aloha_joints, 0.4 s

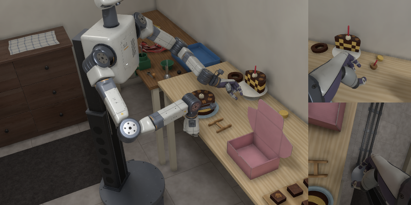R joints 42 32 -59 97 59 -90 124, 481 -81 102, -23 68 -70, 22 -66 -72, 27, tips 15 17 125, 15 76 126, 6 44 74, -10 40 66, -22 39 59. L joints 35 38 -60 94 -8 -71 144, 646 237 115, 67 -27 -70, -39 -92 -1, 22, tips 15 -21 124, 15 -73 126, 7 -43 74, -9 -41 66, -21 -39 59. Torso joints 847. Base. Camera 873 -1400 1271, -34 74 -59, 93 36 -9
[0.612, 0.655, -1.050, 1.639, -0.142, -1.238, 2.507, 0.23, 0.015, -0.021, 0.124, 0.015, -0.073, 0.126, 0.007, -0.043, 0.074, -0.009, -0.041, 0.066, -0.021, -0.039, 0.059, 0.740, 0.561, -1.024, 1.694, 1.030, -1.576, 2.156, 0.29, 0.015, 0.017, 0.125, 0.015, 0.076, 0.126, 0.006, 0.044, 0.074, -0.010, 0.040, 0.066, -0.022, 0.039, 0.059, 0.847, 0.000, 0.000, 0.000]

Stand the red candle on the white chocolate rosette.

[0.730, 0.492, -1.057, 1.159, -0.210, -0.859, 2.554, 0.23, 0.015, -0.020, 0.125, 0.015, -0.073, 0.126, 0.007, -0.043, 0.074, -0.010, -0.041, 0.066, -0.021, -0.039, 0.059, 0.739, 0.561, -1.024, 1.692, 1.030, -1.573, 2.154, 0.29, 0.015, 0.017, 0.125, 0.015, 0.076, 0.126, 0.006, 0.044, 0.073, -0.010, 0.040, 0.067, -0.021, 0.039, 0.060, 0.848, 0.000, 0.000, 0.000]
